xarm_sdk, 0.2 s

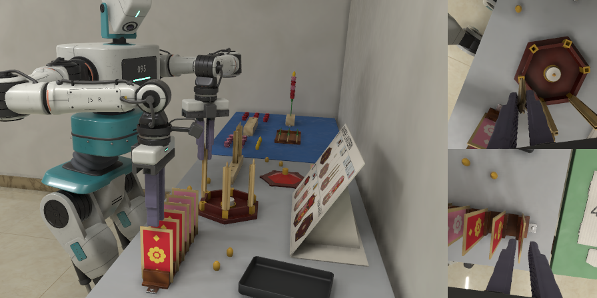R 452 -449 162, 0 -1 -100, 18 -98 1, 20. L 400 -72 188, -1 1 -100, 72 70 0, 13. Base. Camera 869 -1168 559, -33 90 -28, 93 36 3
right.set_servo_cartesian([451.9, -449.5, 161.9, 179.7, -0.1, 10.4])
right.set_gripper_position(133)
left.set_servo_cartesian([400.2, -71.6, 188.0, 179.9, -0.8, 134.3])
left.set_gripper_position(88)
base.move(0.0, 0.0, 0.0)

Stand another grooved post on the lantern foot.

right.set_servo_cartesian([451.4, -449.2, 161.3, 179.7, 0.0, 10.4])
left.set_servo_cartesian([401.3, -72.7, 188.0, 180.0, -0.3, 134.2])
left.set_gripper_position(2)
base.move(-0.2, 0.0, 0.0)
